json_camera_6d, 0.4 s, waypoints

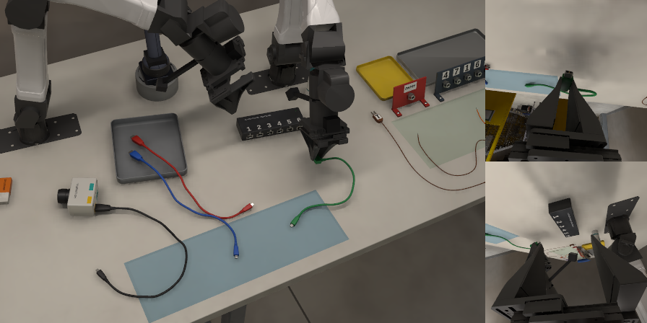R -32 -137 1315, 55 43 72, -20 -77 61, 75. L 157 -15 1321, 6 91 41, 96 -16 23, 14. Camera 1063, 6 -62 -78
{"right": {"position": [-0.032, -0.137, 1.315], "rotation": [-0.813, 0.479, 0.331, -0.204, -0.767, 0.609], "gripper": 0.075}, "left": {"position": [0.157, -0.015, 1.321], "rotation": [-0.274, -0.376, 0.885, 0.960, -0.163, 0.228], "gripper": 0.014}}

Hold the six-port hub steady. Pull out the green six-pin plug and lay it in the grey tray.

{"right": {"position": [-0.118, -0.139, 1.289], "rotation": [-0.870, 0.391, 0.301, -0.126, -0.766, 0.630], "gripper": 0.075}, "left": {"position": [0.114, -0.032, 1.316], "rotation": [-0.338, -0.437, 0.834, 0.941, -0.162, 0.296], "gripper": 0.004}}
